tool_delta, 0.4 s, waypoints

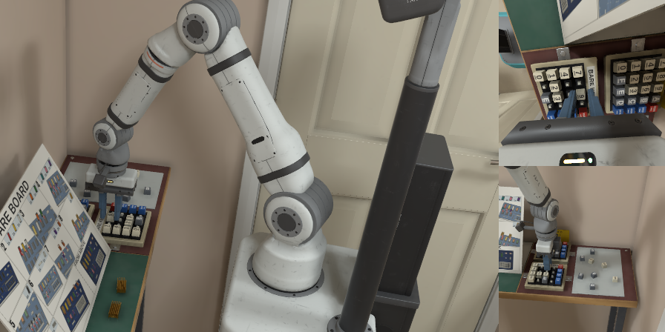R -209 940 1302, 0 100 0, -100 0 4, 22. Base. Camera 977, 7 51 86, 99 -13 0

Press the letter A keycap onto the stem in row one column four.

R496497482500500500502 B501500500
